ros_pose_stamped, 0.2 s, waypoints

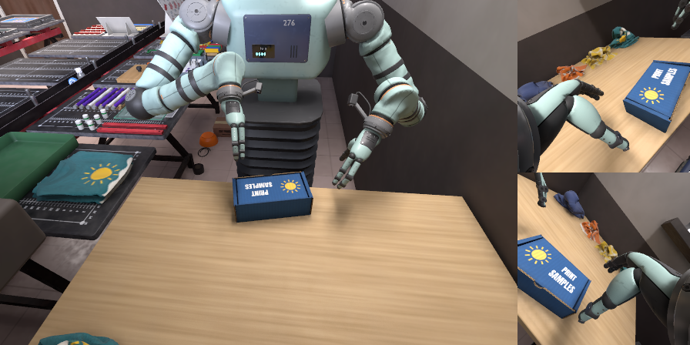R 387 -67 167, 21 5 -98, 95 22 21, 81, tips 13 -10 103, 18 89 104, 3 90 105. L 404 183 128, -9 -41 -91, -98 22 0, 81, tips 13 11 103, 18 -89 104, 3 -90 105. Base. Camera 941 62 562, -76 -11 -64, -12 99 -3
right_pose: {position: {x: 0.3873, y: -0.0672, z: 0.1671}, orientation: {x: 0.621, y: 0.777, z: 0.083, w: 0.066}}
right_gripper: {position: 0.0806}
right_thumb: {thumb_x: 0.0126, thumb_y: -0.0104, thumb_z: 0.1033}
right_index: {index_x: 0.0177, index_y: 0.0892, index_z: 0.1041}
right_middle: {middle_x: 0.0031, middle_y: 0.0896, middle_z: 0.1051}
left_pose: {position: {x: 0.4041, y: 0.1832, z: 0.1279}, orientation: {x: 0.611, y: -0.762, z: 0.137, w: 0.167}}
left_gripper: {position: 0.0806}
left_thumb: {thumb_x: 0.0126, thumb_y: 0.0108, thumb_z: 0.1029}
left_index: {index_x: 0.0176, index_y: -0.0890, index_z: 0.1042}
left_middle: {middle_x: 0.0032, middle_y: -0.0901, middle_z: 0.1054}
base: {forward: 0.0000, left: 0.0000, turn_left: 0.000}

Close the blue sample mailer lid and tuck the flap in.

finished: true
